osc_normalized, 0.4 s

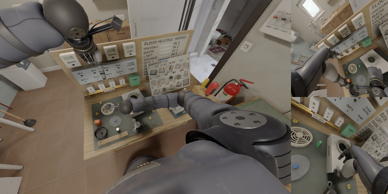R 488 -98 110, 1 -2 -100, 90 -44 2, 21, tips 15 21 124, 15 72 126, 6 43 74, -10 40 66, -22 39 59. L 514 -21 460, 0 0 -100, -100 0 0, 96, tips 15 12 123, 21 -106 124, 4 -106 125, -13 -107 122, -28 -104 102. Base. Head -27 53. Camera 117 -34 715, 54 -28 -79, -45 -89 0

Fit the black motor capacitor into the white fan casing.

[-0.272, 0.439, -0.051, 0.011, 0.015, 0.421, 0.56, 0.000, 0.000, 0.000, 0.000, 0.000, 0.000, 0.000, 0.000, 0.000, 0.000, 0.000, 0.000, 0.000, 0.000, 0.000, 0.000, 0.000, 0.000, 0.000, 0.000, 0.000, -1.00, 0.000, 0.000, 0.000, 0.000, 0.000, 0.000, 0.000, 0.000, 0.000, 0.000, 0.000, 0.000, 0.000, 0.000, 0.000, 0.000, 0.000, 0.000, 0.000, 0.000]
